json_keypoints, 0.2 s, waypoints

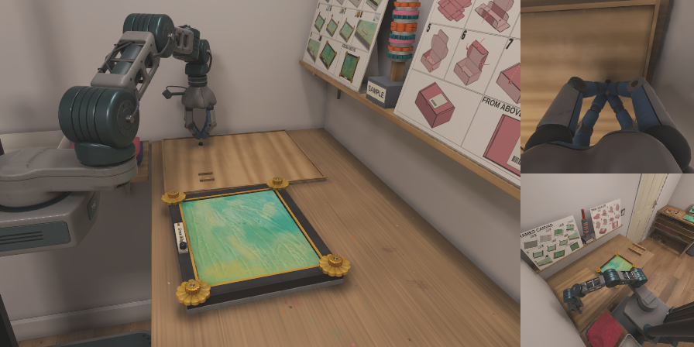R 452 429 50, 0 0 -100, 74 67 0, 7, tips 0 -13 156, 14 0 156, 0 13 157, -13 0 156. Base. Camera 341 -844 520, 21 87 -44, 97 -23 1
{"arm": {"points": [452.1, 428.4, 170.1, 442.0, 419.5, 50.1, 462.4, 437.9, 50.1], "thumb": [0.0, -13.3, 156.4], "index": [13.6, 0.0, 156.2], "middle": [0.0, 13.1, 156.6], "ring": [-12.9, 0.0, 156.4]}, "base": [0.0, 0.0, 0.000]}

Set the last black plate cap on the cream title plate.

{"arm": {"points": [450.9, 429.4, 169.3, 443.0, 423.5, 49.3, 459.0, 435.4, 49.4], "thumb": [0.0, -8.6, 154.4], "index": [7.9, 0.0, 152.8], "middle": [0.0, 6.8, 153.1], "ring": [-7.1, 0.0, 153.0]}, "base": [-0.5, 0.0, 0.000]}
